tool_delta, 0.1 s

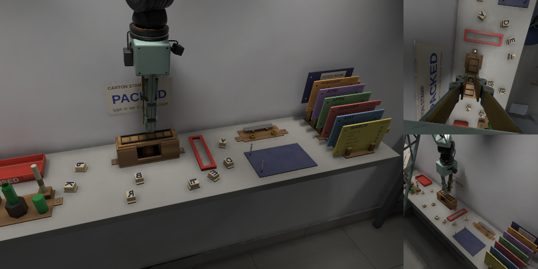R -139 446 691, -9 100 2, 28 5 -96, 23. Camera 578, 1 58 81, 100 -2 0

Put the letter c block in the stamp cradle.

R500500504500500500477
